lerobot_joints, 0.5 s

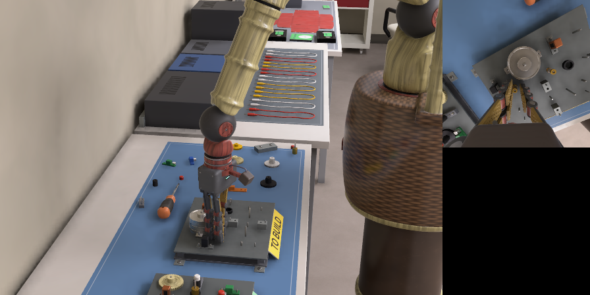R joints -47 39 41 76 0 24 61, 426 427 46, 0 0 -100, -24 -97 0, 17. Torso joints 435. Base. Camera -23 1661 847, 31 -86 -41, -94 -34 0
{"j1.pos": -47.1, "j2.pos": 39.1, "j3.pos": 40.8, "j4.pos": 75.9, "j5.pos": 0.4, "j6.pos": 23.8, "j7.pos": 60.5, "grip.pos": 13, "t1.pos": 434.6, "forward.pos": 0.0, "left.pos": 0.0, "turn_left.pos": 0.0}

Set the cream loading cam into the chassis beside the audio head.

{"j1.pos": -46.0, "j2.pos": 32.3, "j3.pos": 40.1, "j4.pos": 80.5, "j5.pos": 0.8, "j6.pos": 26.9, "j7.pos": 60.0, "grip.pos": 21, "t1.pos": 434.7, "forward.pos": -0.1, "left.pos": 0.1, "turn_left.pos": 0.0}
